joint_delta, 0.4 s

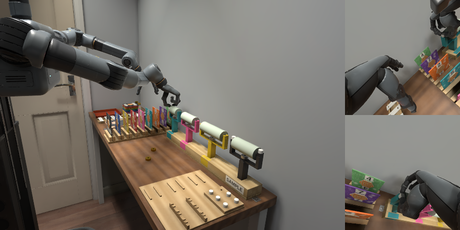R joints 70 3 -72 58 30 -72 80, 660 146 165, 1 1 -100, 100 -7 1, 2, tips 17 32 107, 25 56 109, 6 45 63, -14 43 56. L joints 55 95 -70 100 -101 37 -150, 564 361 208, 0 0 -100, -100 -2 0, 96, tips 17 13 122, 29 -106 123, 6 -107 125, -18 -107 121. Torso joints 739. Base. Camera 325 -980 476, 28 92 -29, 96 -28 2

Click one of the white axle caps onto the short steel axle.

R500500500499500501500502t500499500i500501500m500500500r500500500 B500500500
